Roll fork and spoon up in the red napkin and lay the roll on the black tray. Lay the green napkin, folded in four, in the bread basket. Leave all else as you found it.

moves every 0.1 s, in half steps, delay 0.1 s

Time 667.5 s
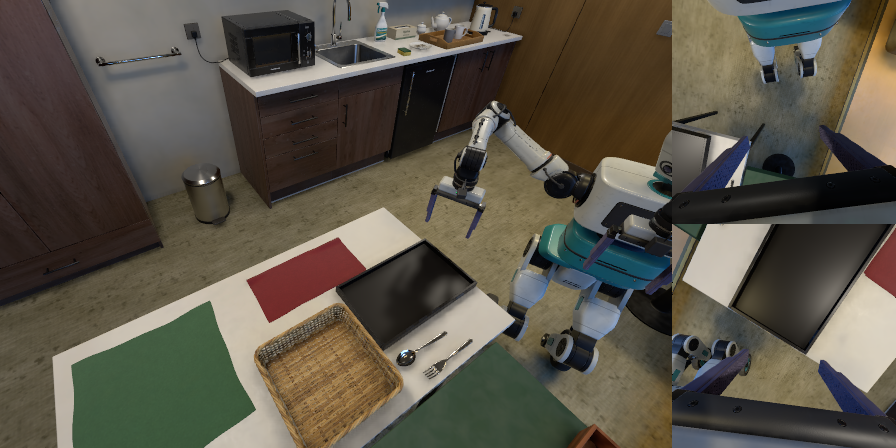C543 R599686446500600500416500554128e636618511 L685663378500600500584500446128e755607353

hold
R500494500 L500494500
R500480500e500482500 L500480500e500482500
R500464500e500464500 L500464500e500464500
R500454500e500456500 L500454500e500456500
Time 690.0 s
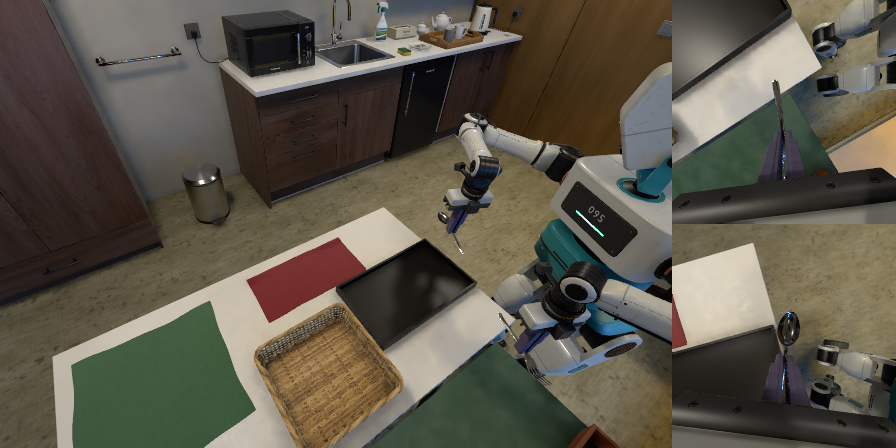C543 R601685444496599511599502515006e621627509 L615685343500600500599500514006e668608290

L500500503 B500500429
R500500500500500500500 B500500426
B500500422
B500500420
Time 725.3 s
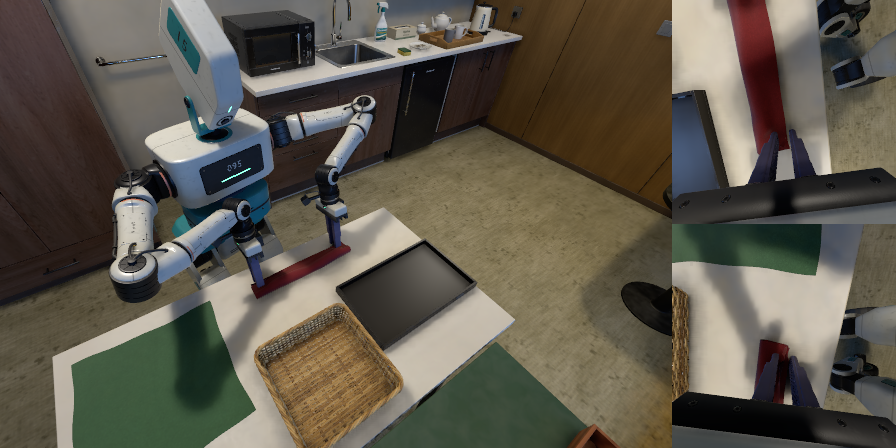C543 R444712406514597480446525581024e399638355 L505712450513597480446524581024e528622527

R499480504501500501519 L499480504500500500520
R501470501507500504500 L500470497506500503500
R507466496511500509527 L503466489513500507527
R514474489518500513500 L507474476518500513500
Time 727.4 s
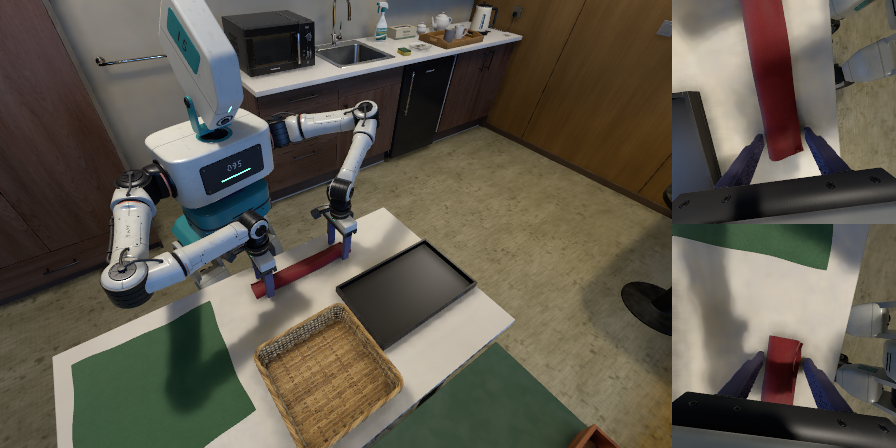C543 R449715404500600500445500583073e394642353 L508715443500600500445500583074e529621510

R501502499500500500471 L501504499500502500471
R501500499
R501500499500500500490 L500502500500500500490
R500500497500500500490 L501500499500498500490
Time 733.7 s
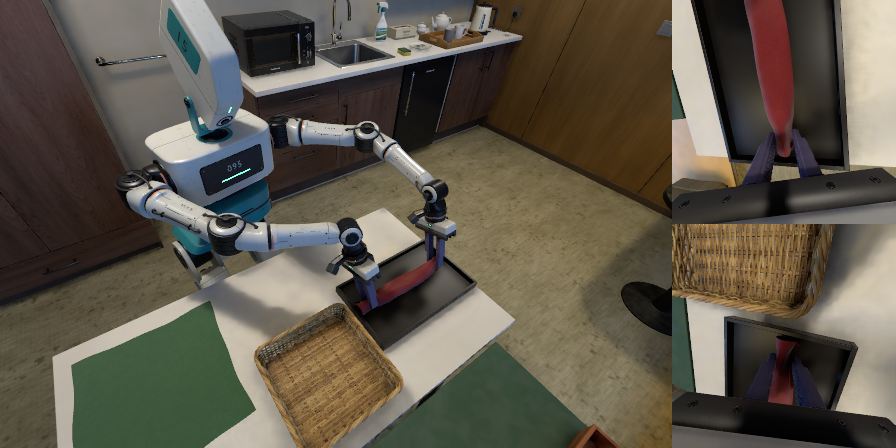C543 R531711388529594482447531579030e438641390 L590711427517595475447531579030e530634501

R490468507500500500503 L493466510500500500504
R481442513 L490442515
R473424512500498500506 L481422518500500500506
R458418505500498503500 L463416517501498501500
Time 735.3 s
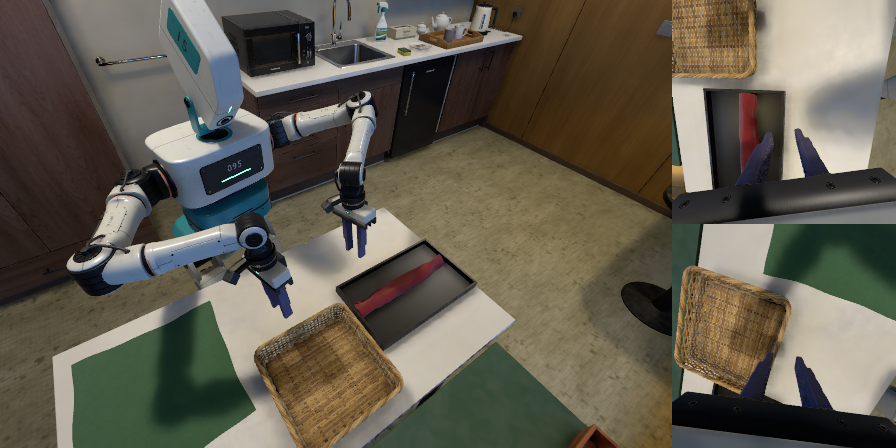C543 R467685364516598492431517570041e387628351 L516685415510599489431515570040e524608498

R395496446506492511500 L375494466506492506503
R395496449504490510500 L376494467506490506500
R395494449504490510503e412498505 L375494466506490509500
R395494446503492511500 L375494466506492509500
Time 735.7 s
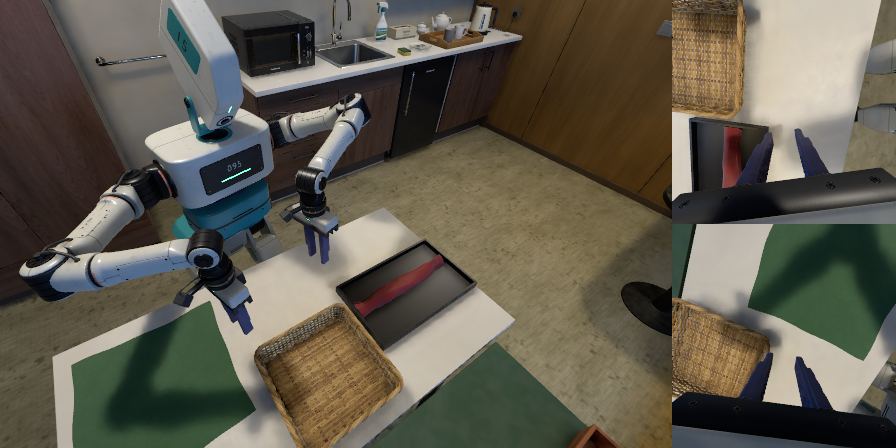C543 R443684352509600496425509565041e366629349 L488684408506600494425509566040e516603482

R396494448503492511500 L376494467506492509504
R403494452504492510500 L384494470504492507500e439490434
R414496458503494509500 L397494475504492504500
R437498470501496507500 L425496481503494503500
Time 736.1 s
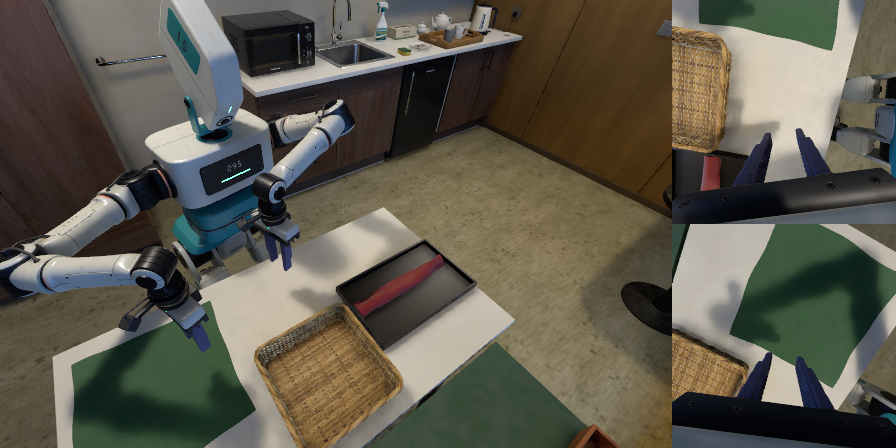C543 R421682341503600499420502561044e348630352 L462682401502600499421502561044e503601465

R462498481 L456498487501498504500
R486498491500498503500 L483500494
L496500499
hold
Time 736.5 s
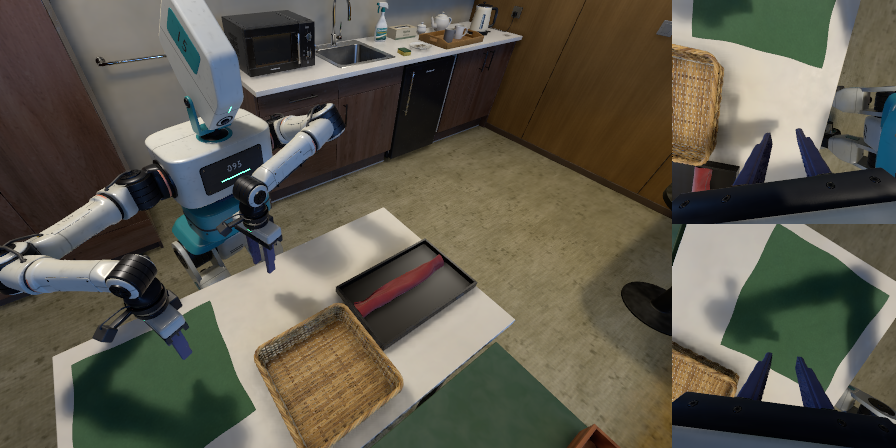C543 R414682337500600500419500559044e342631354 L453682399500600500419500559044e496601459

hold
B500500499
B498500492
B494500479
R497500500 B490500465
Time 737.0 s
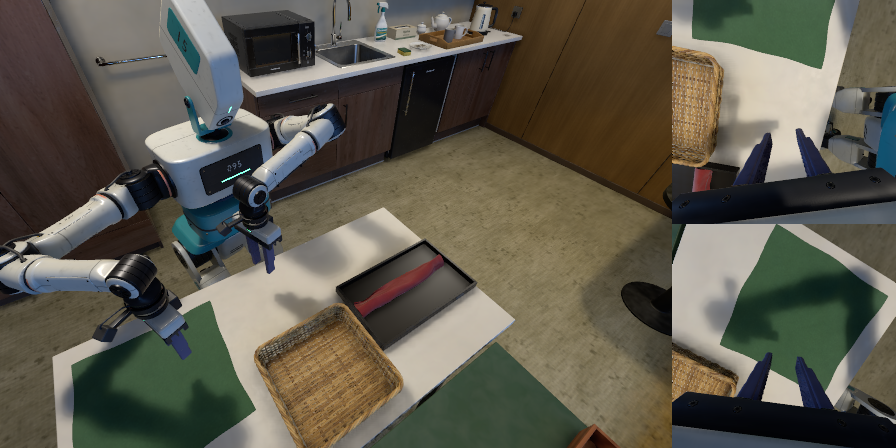C543 R413682337500600500420500560044e341631355 L452682398500600500420500560044e496601458

R494500500 B487501452
L497500500 B484501442
B482501435
B481501431
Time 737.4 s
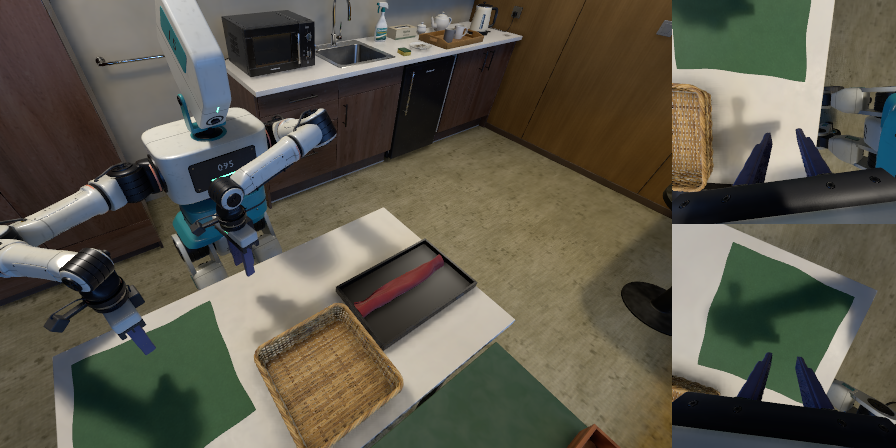C543 R389682341500600500429500570044e321631369 L437682396500600500429500571044e488601450

R499500502500502500500 B480501429
B481501432
B483501438
B485501446
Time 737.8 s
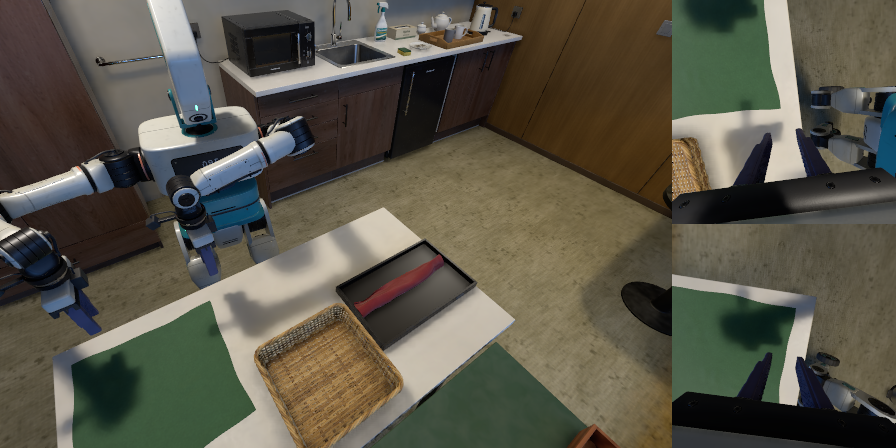C543 R350682356500600500448500586044e288631402 L410682398500600500448500586044e471601436

B488501456
R501500498 B492501469
R503500497 B496500484
R505500497 L502500499 B503500498
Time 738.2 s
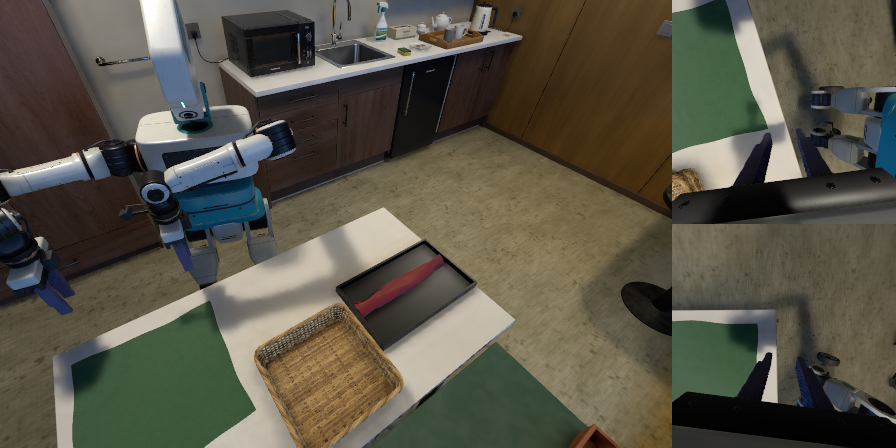C543 R333682367500600500459501591044e279631416 L398682401500600500458500591044e465601433

L502500499 B515500509
B530500516
R501502496502498501500 B543501523
R501504496 B552501527
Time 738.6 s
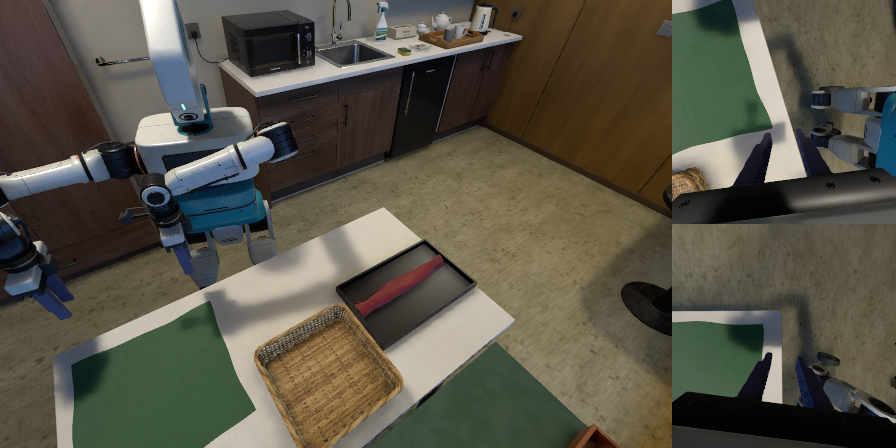C543 R338681360500600499457501590044e283631407 L401682396500600499457501590044e468601428

B555501529
B554501529
B548502526
B538501520
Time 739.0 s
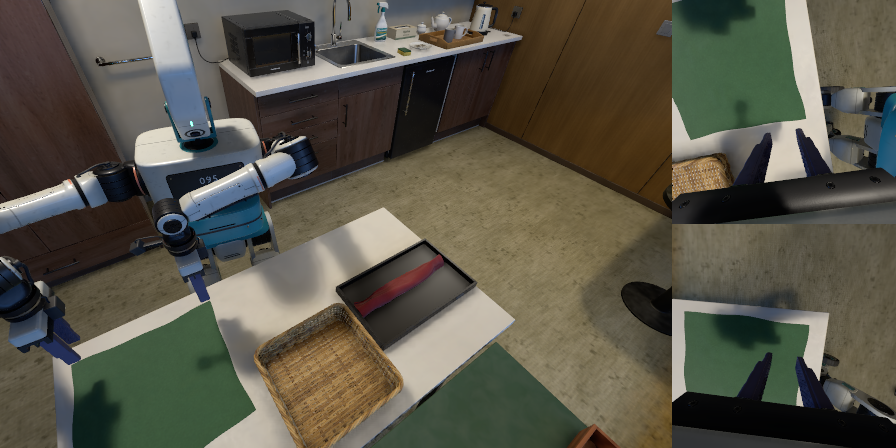C543 R358682332500600500449500586044e299631375 L418682374500600500449500586044e481601413

B524500513
R497498503 B509500506
hold
hold
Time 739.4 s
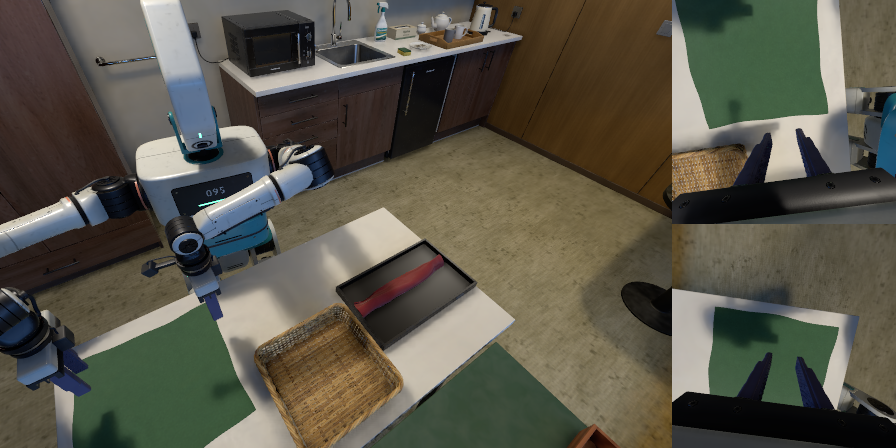C543 R369682319500600501445499583044e308631360 L427682363500600500445500584044e488601405

hold
hold
hold
hold
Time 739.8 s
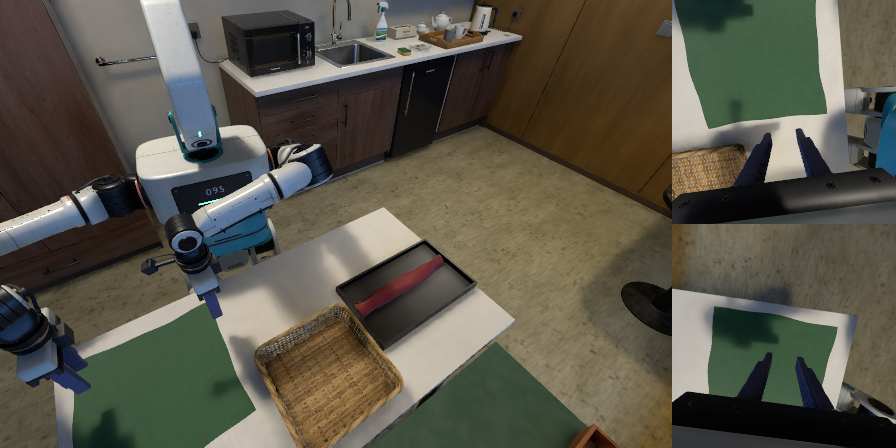C543 R369682320500600500445500583044e307631361 L427682364500600500445500584044e488601406

R497508492 L502508492
R492518483 L503518484500500500497
R486534469 L505534467
R482548454500502500497 L507548452
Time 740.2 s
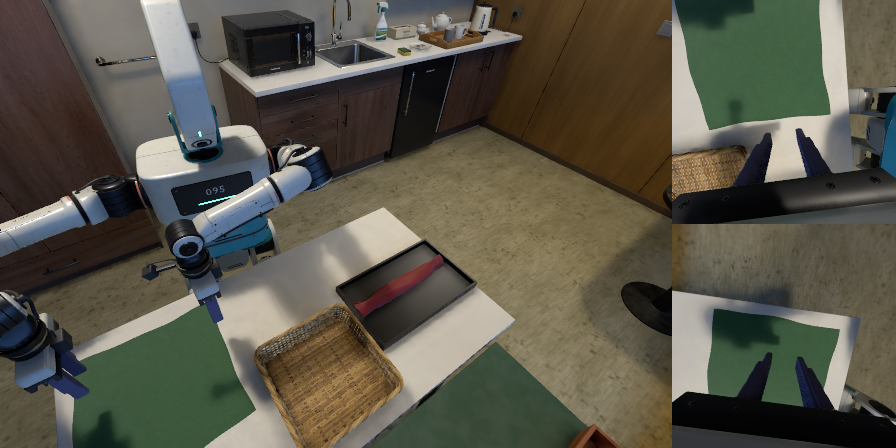C543 R368685318500600500445500583044e308631360 L427685361500600500445500584044e488603405

R480556449 L508556446
R479552450 L509554449
R486538465 L506538463
R491522478 L504522478
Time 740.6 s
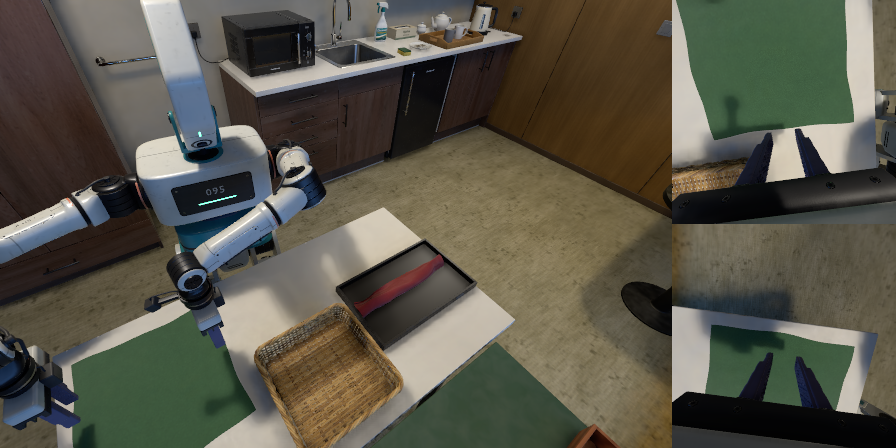C543 R363696307500600501446499584041e309635359 L429696351500600501445499584041e484612400

R495508491 L502510490
R499502497
hold
hold
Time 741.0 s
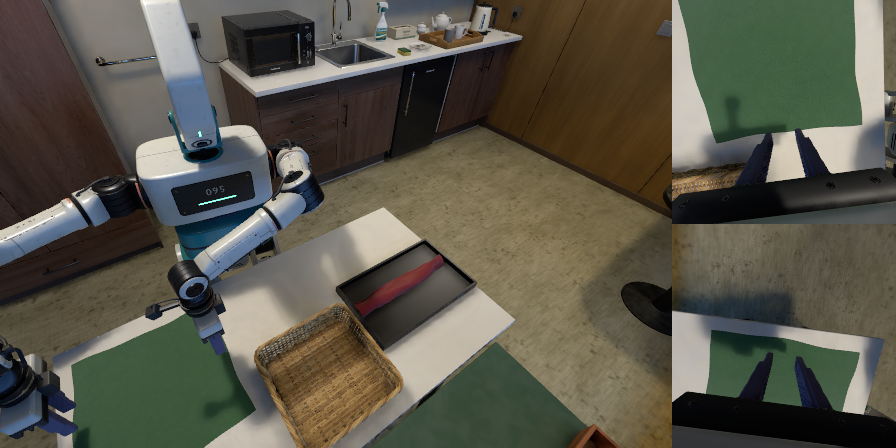C543 R362698305500600500445500584041e310635358 L429698349500600500445500584041e483614399

hold
hold
R502498501
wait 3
R499512502 L496510498
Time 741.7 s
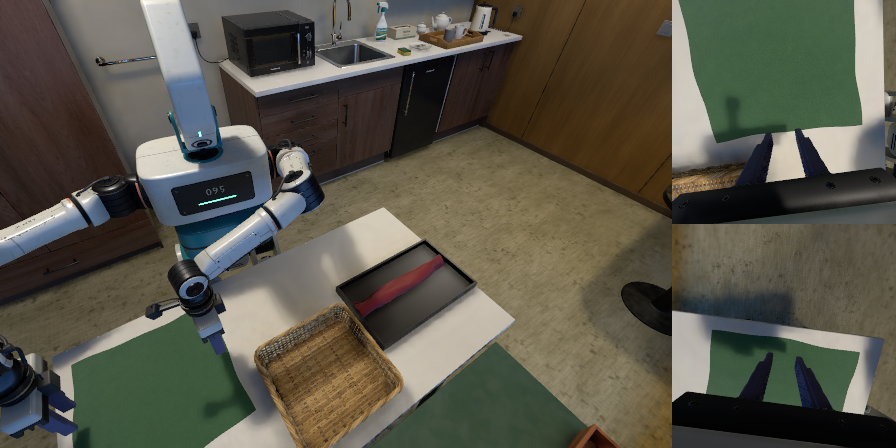C543 R362698305500600500446500584041e310635358 L429698349500600500445500584041e483614399

R496526503 L495524497
R495546502 L493546497
R495560502 L491560496500502500500
R496558503500502500500 L490560498
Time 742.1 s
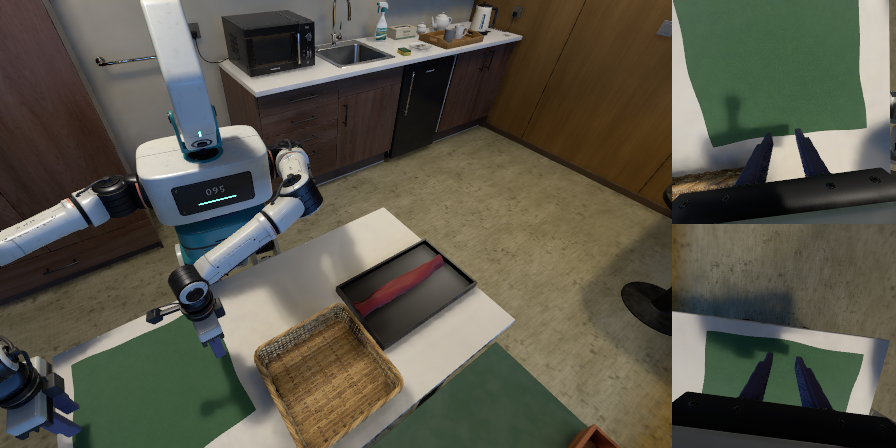C543 R362704306500600500446500584041e309637359 L428704348500600500445500584041e482617397

R496548503 L492548498
R497534501 L498534499
R500522500498500499492 L500522500500500500491
L500510500
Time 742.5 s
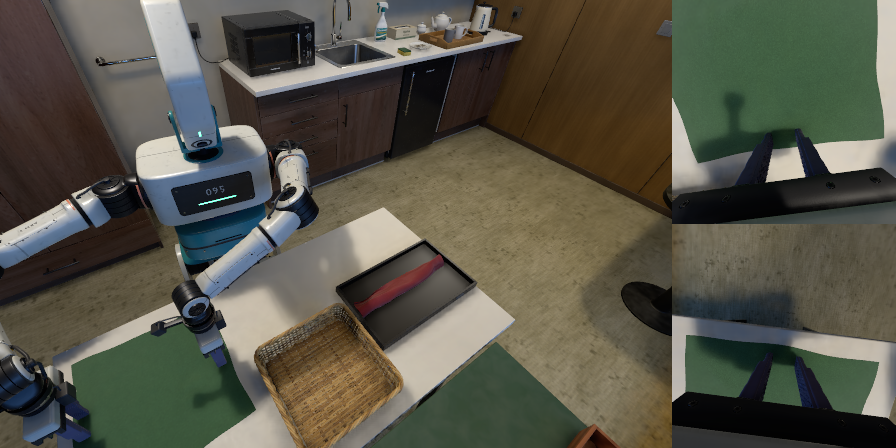C543 R361714306500600501446499584041e309640359 L427714348500600500446500584041e480624396

R500502500500500500484 L500504500500502500490
L500504500500500500500
R500502500500500500490
R500502500500500500490 L500504500500500500490
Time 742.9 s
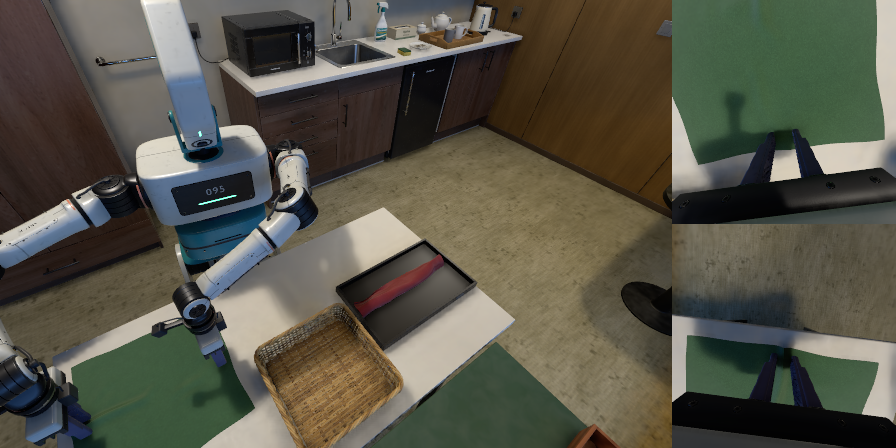C543 R361715306500600500446500584016e309640359 L427715347500600500446500584031e479624396

R500502500500500500493 L500504500500502500490
L500504500500500500490
R500502500500500500495 L500504500500500500490
L502504501500500500494
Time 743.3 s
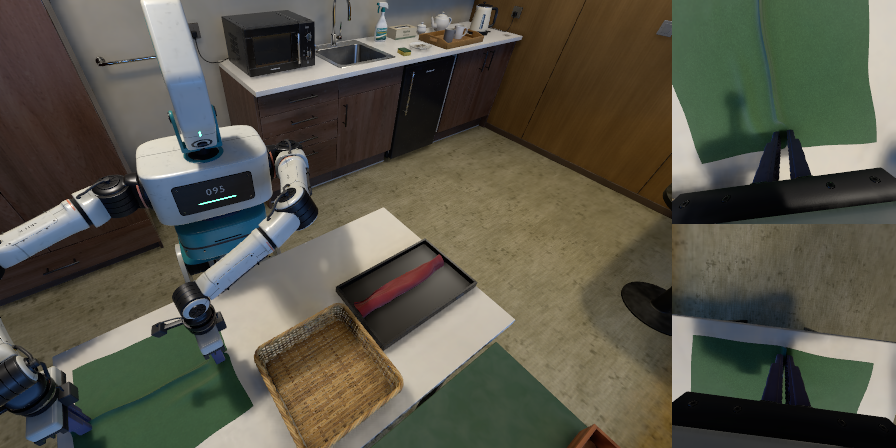C543 R361715306500600500446500584006e309640359 L427715347500600500446500584012e479624396

L501504503500500500494
R498502499 L502504501500500500495
R498500499 L502502501
hold
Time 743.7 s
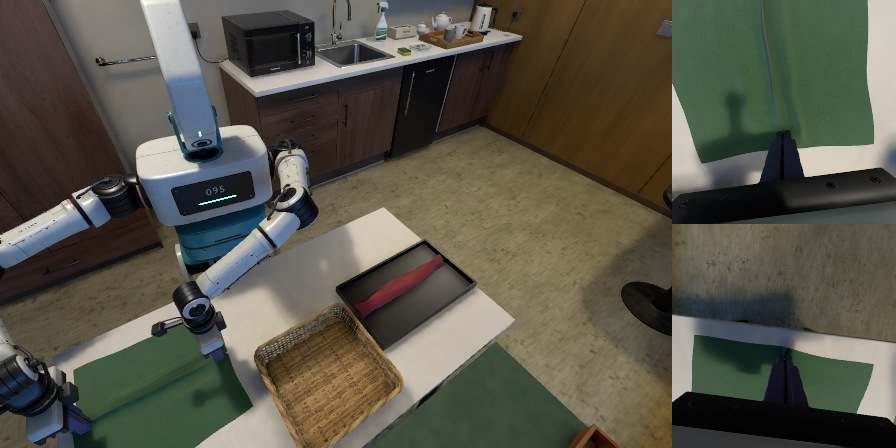C543 R361715306500600499446500584002e309640359 L427715347500600499446501584002e480624396

R498498499 L502500501
hold
R500494500 L502496501
R500484500 L502484501
R501472498 L502472501
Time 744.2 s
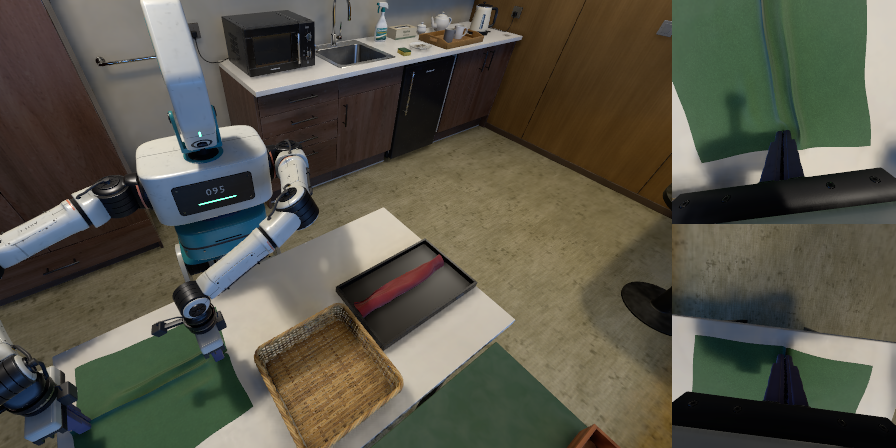C543 R361714306500600500446500584002e308640359 L427714348500600499446500584002e480623396

R501454498 L500454500
R500444500 L500442500
R499450502e501480498 L500450500e503484504
R500466500 L500466500e496478505
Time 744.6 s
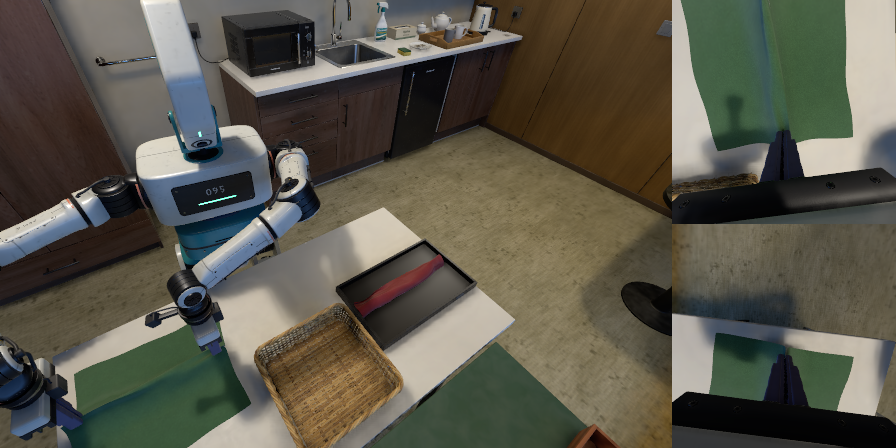C543 R361703306500600499446500584002e308637360 L427703348500600499446501584002e481618397

R500484500 L500484500
R500496500
hold
hold
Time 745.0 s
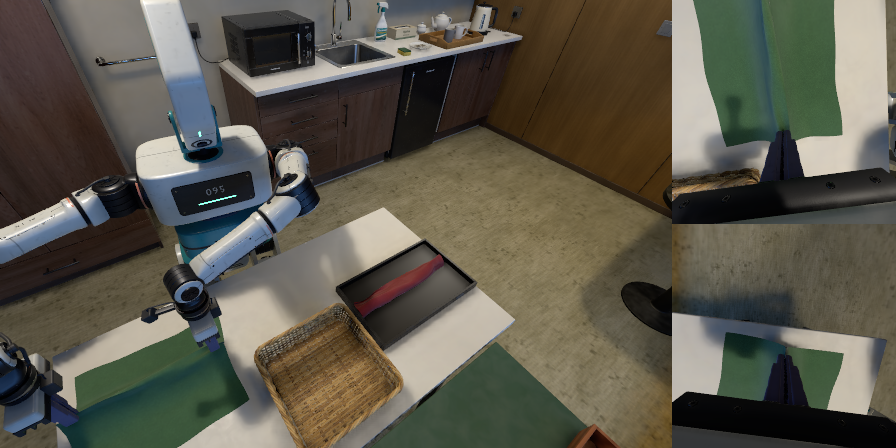C543 R361701306500600500446500584002e308636359 L427701348500600500446500584002e480616398

hold
hold
hold
R498502499
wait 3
R500486504 L500486504
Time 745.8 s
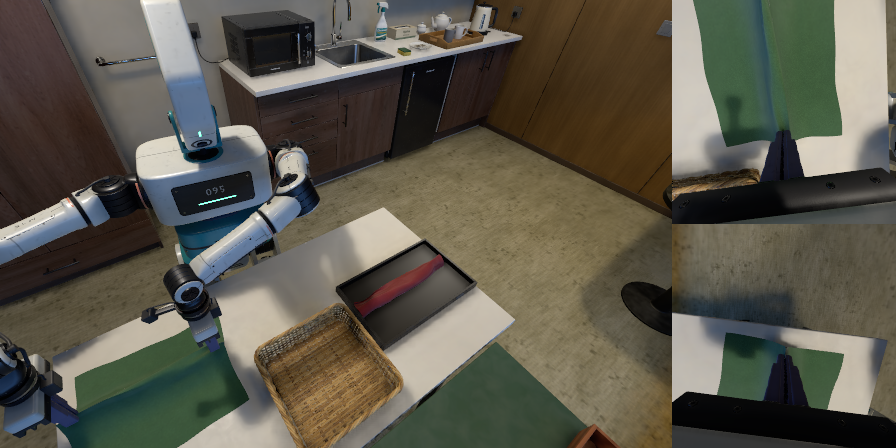C543 R361701306500600500446500584002e308636359 L427701348500600500446500584002e480616398

R500468509 L502468510
R500444518 L502446519
R501428525 L501428525
R502420528 L501418527
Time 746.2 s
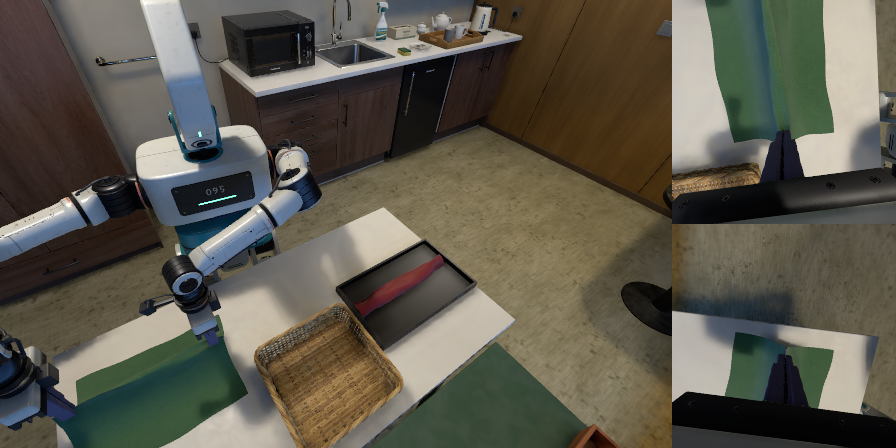C543 R361694308500600499446501584002e307634360 L427694350500600499446501584002e482612399

R501418527502500501500 L501418527503500499500
R502420534504500502500 L502420534504500500500
R503426541 L502424543
R503438555505500504500 L502438556505498503500
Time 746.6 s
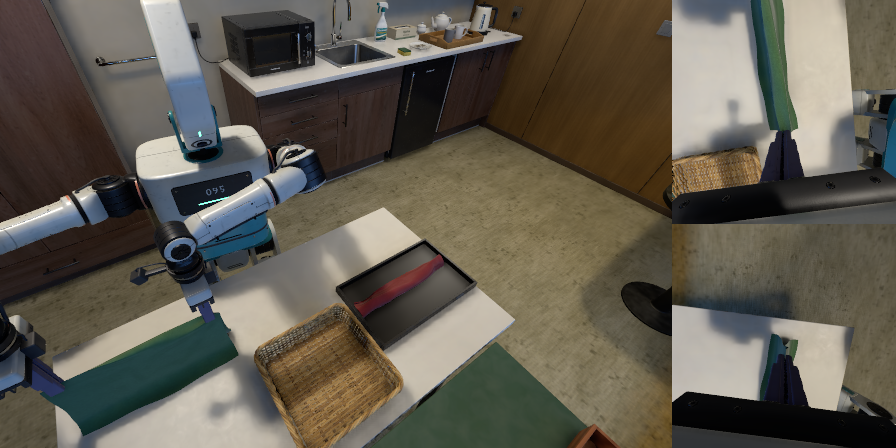C543 R362676315500600500446500584002e307630361 L427676356500600500446500584002e485602404

R503452568508498506500 L501452569509498504500
R503470579513498506500e494480508 L502472580512500508500e537476529
R502486585514500507500e491474514 L500486589514500509500
R503496588514500509500e491474515 L501496591514498509500
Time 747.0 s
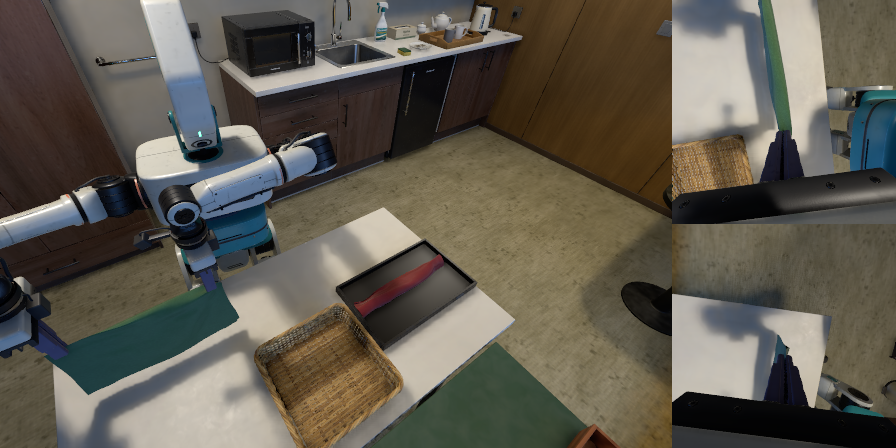C543 R362665329496600505446494584002e306627363 L427665371496600505446494584002e492595411

R505502588514498509500e491478514 L501500591514498507500
R505502588514498507500e492484512 L501500591514498507500
R505506584514500507500e494490508 L501504587514500509500
R507522565513500506500e499498502 L504522566512500508500
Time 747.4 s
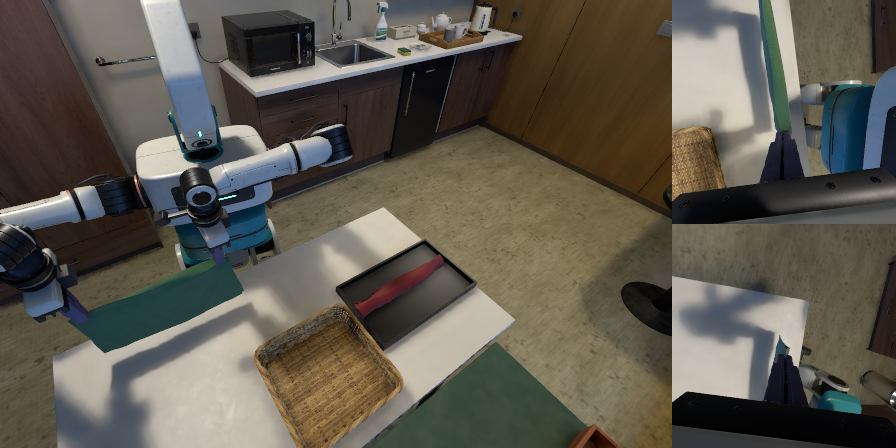C543 R363664348490599513445484582002e304622366 L427664391490599514445483582002e501593417

R510540540511498505500 L510540540509498504500
R514554509 L514552507
R519556483 L517554482
R525554465 L523552465
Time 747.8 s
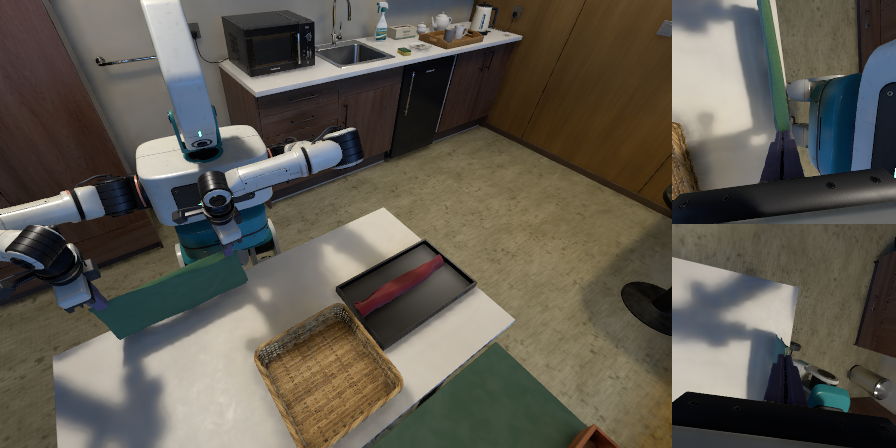C543 R365672358486597520446476580002e304623365 L429672401487597520445476580002e507597418

R529550456496500498500 L530548455498500499500
R532546451 L534546452
R533544449497500496500 L534546452496500498500
R532544451495500496500e530498479 L532546451495500497500
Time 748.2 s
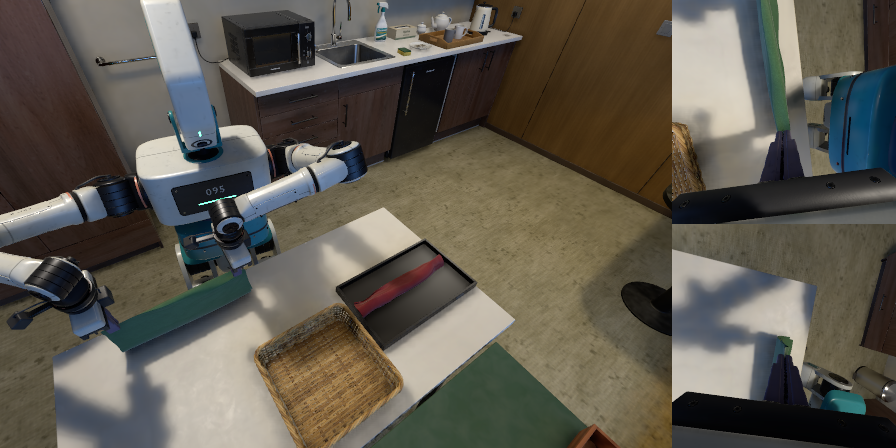C543 R372685347487597519446476581002e311624358 L436684390487597519445477580002e510606414

R531544453 L531544453
R530544455495500497500 L529544456497500496500
R529544458495500497500 L529544458495500496500
R525544461494500495500 L525542461493500497500e497514492
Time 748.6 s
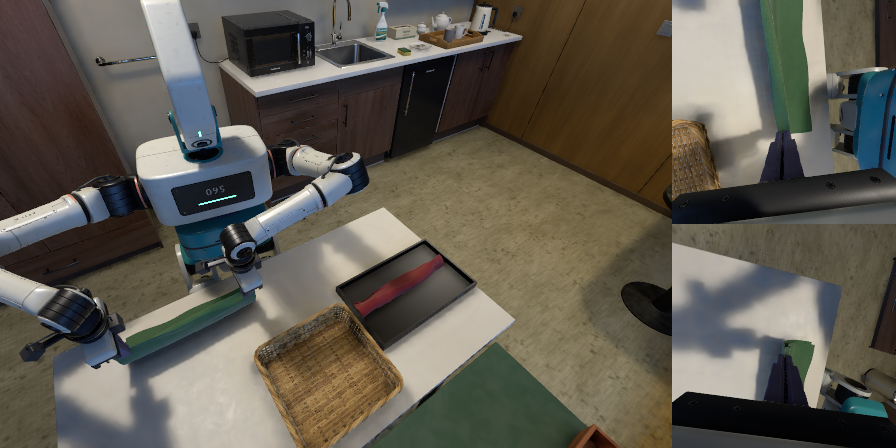C543 R378693338488598517445479581002e317625355 L443693381488598518445479581002e510611412

R524542463494500495500 L526542464493500497500
R523542465493500497500 L523542465495500497500
R523542466493500497500 L523542466495500496500
R523542466494500495500 L523542466494500495500
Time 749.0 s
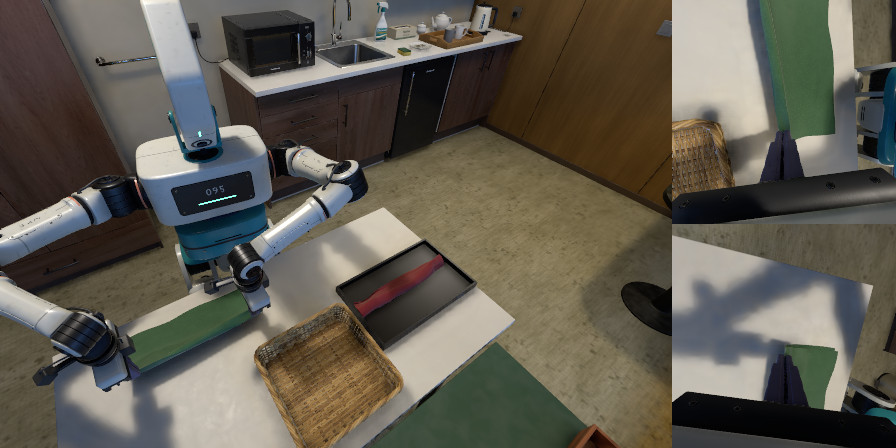C543 R384703330491599513445484582002e322628351 L448703373491599514445483582002e510615410

R522540468494500495500 L522540468493500497500
R517534473 L518534475495500497500
R514524480496500498500 L514526480496500498500
R507512490 L508514488
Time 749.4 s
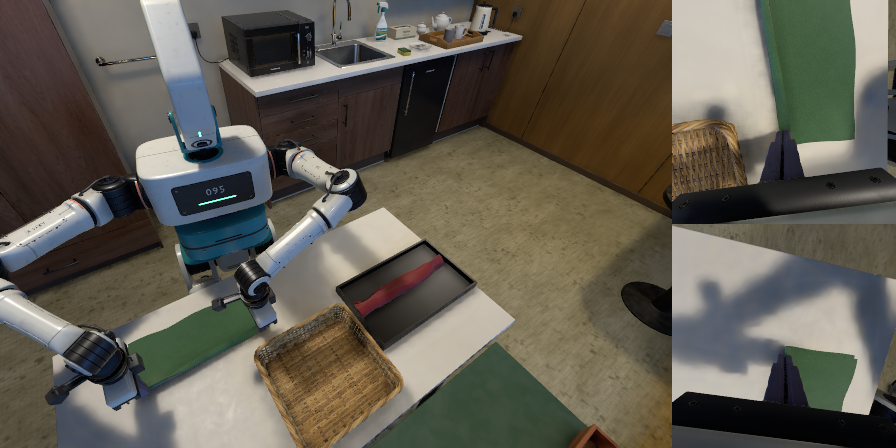C543 R389712323493599510444488582002e327631349 L453712366493599510444488582002e509620408

R502504496 L504504497499500497500
hold
hold
R500500500500500500518 L500500500500500500518
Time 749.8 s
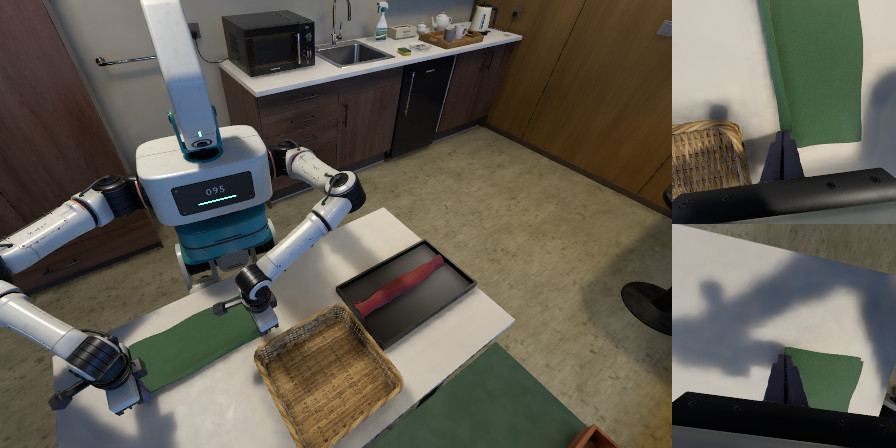C543 R389714322494599509444489582002e328632348 L454713365494599509444490582002e509621408

hold
hold
R500500500500502500500 L500502500500502500500
hold
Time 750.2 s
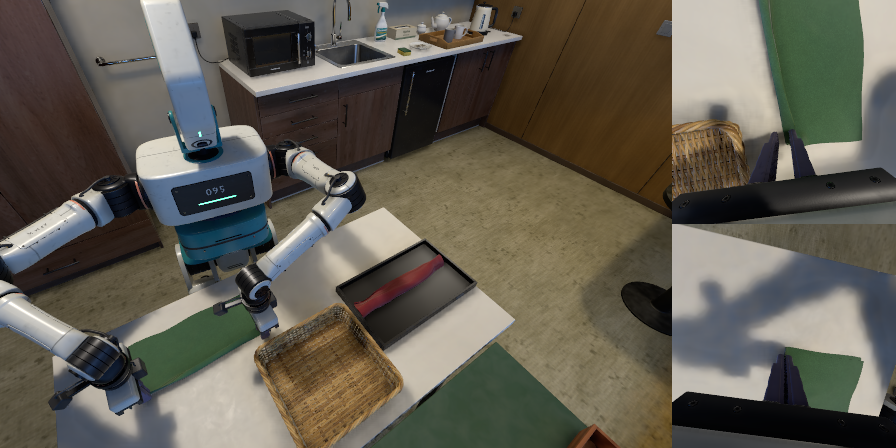C543 R389714322494599509444489582006e328632348 L454713365494599509444490582019e509621408

R500496500498500499500 L499498502500500500500
R499486502496498498500 L499486502496498498500
R500472504494500495500 L497472505493498497500
R509454513490508493500 L491454515490492493500
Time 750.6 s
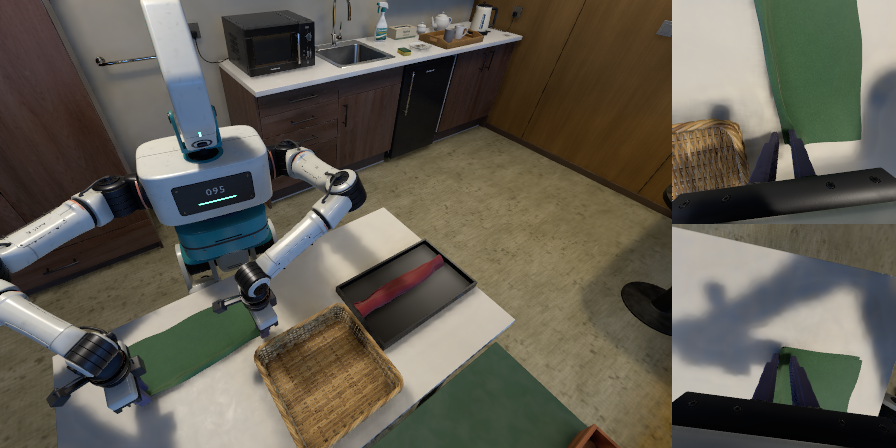C543 R389711322495600507444491583020e326631349 L453711365495600507444492583020e509620408

R524446525488520492504e483472512 L483444527489480490504
R554460541491538496500 L472460544493462492500e486442516
R583484555496554498507 L462484562497446496507
R596494559500560500500 L459494567500440500500
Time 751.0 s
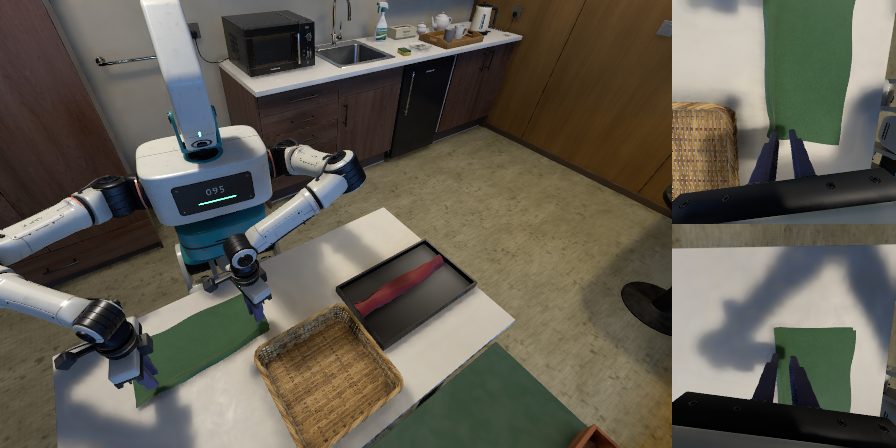C543 R398702329500600499464500593020e325626350 L448702373501600499427501569020e508609412

R595496561502562501503 L459494567502438501503
R593496560502562501500 L460496565502438501500
R593498560500562500500e597480486 L466498559501438503500
R591502561500562504500 L476500546501438503500
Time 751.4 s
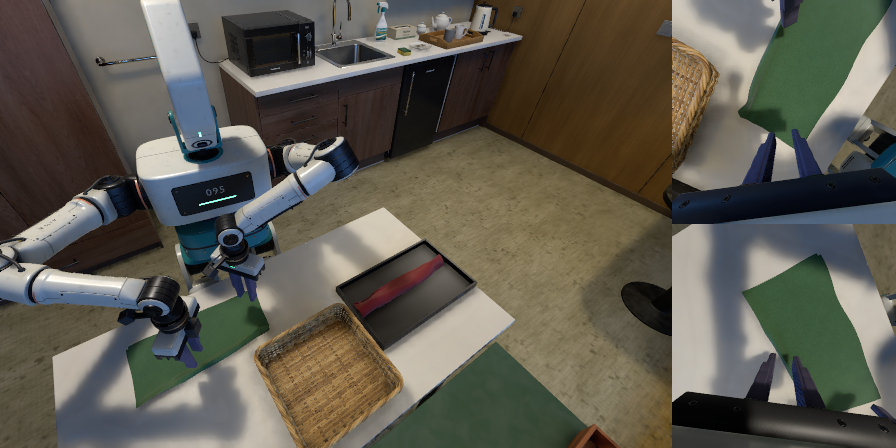C543 R422701344498600500516500599030e349622344 L439701389500600499403500522029e501599413

R589504560503562508500 L486504535500438504500
R588508562504560511500 L492508527500440504500
R587510563504560511500 L494510522500440504500e487476509
R585508563502560510500 L495510520500440504500e484476510
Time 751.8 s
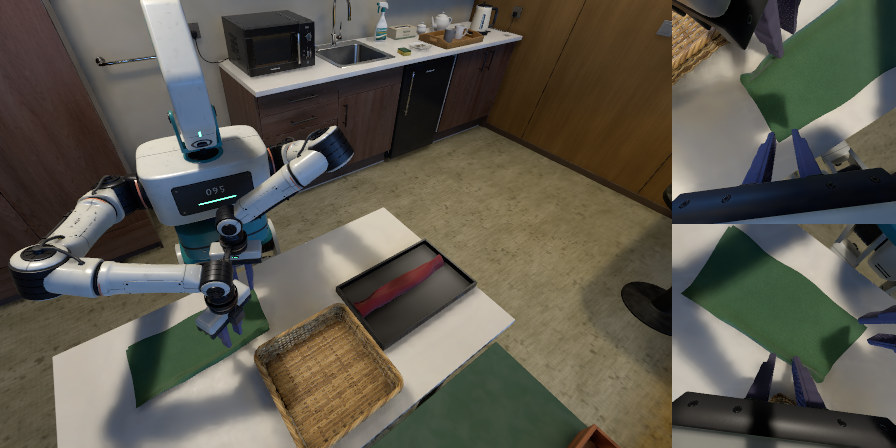C543 R439703356492600504554501584030e368621344 L437702395498600499402498482029e499595415

R581508558502556510500 L495508520500444504500e484478510
R563508545501542507500 L496506514501458503500
R539504530501528503500 L498504510501474503500
R518502513502514501500 L497502505499486502500
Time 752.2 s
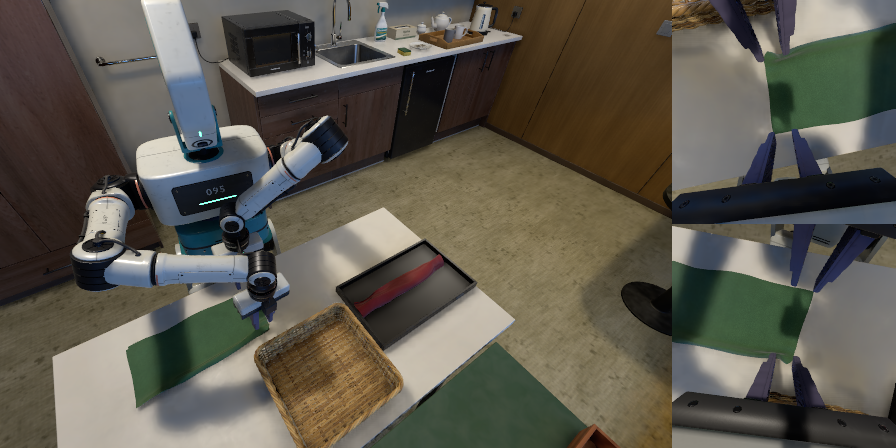C543 R455704368487599510582506557030e392623351 L436704399496600497416495446029e495590417

hold
hold
hold
R497512505498500499503 L507512494500502500503
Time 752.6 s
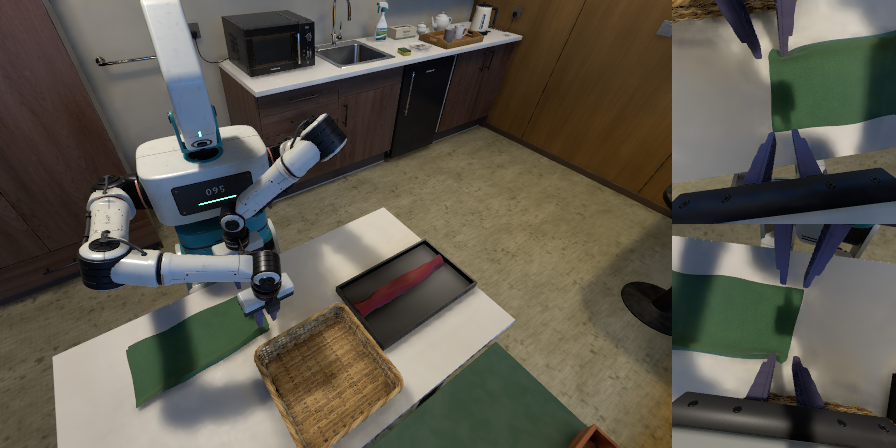C543 R456704369487599510583505556030e392623351 L436704399496600497417494444029e495589417

R495526511500502500505 L514526489500504500506
R495540515500504500500 L518540484
R494546517500504500500 L520548485500504500500
R495538511 L513540491
